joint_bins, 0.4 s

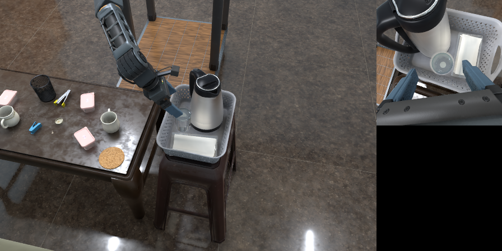R joints 20 46 -67 62 71 -81 96, 856 218 687, -22 46 -86, 90 43 0, 94. Torso joints 330. Camera 1539 422 1501, -59 -13 -80, -21 98 -1

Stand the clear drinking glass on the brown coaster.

123 129 130 121 130 130 128 255 128
